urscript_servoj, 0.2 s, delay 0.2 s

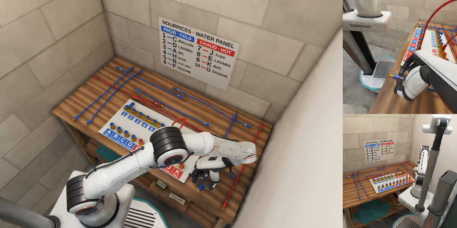R joints 59 53 78 -138 -108 89, 286 -403 47, -48 5 -88, 26 96 -9, 1, tips 24 50 155, 26 81 157, 9 64 89, -15 61 80, -31 59 73. Torso joints 589. Base. Camera -95 -352 1124, 58 14 -80, 24 -97 0
servoj([1.0266, 0.9247, 1.3666, -2.4097, -1.8928, 1.5576])
rq_move(252)
set_thumb([0.024, 0.050, 0.155])
set_index([0.026, 0.081, 0.157])
set_middle([0.009, 0.064, 0.089])
set_ring([-0.015, 0.061, 0.080])
set_little([-0.031, 0.059, 0.073])
set_torso([0.589])
set_base([0.000, 0.000, 0.0000])

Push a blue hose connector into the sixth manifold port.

servoj([1.0435, 0.8156, 1.4252, -2.3821, -1.9634, 1.5921])
rq_move(255)
set_thumb([0.027, 0.067, 0.146])
set_index([0.029, 0.066, 0.149])
set_middle([0.009, 0.063, 0.089])
set_ring([-0.015, 0.061, 0.079])
set_little([-0.031, 0.059, 0.072])
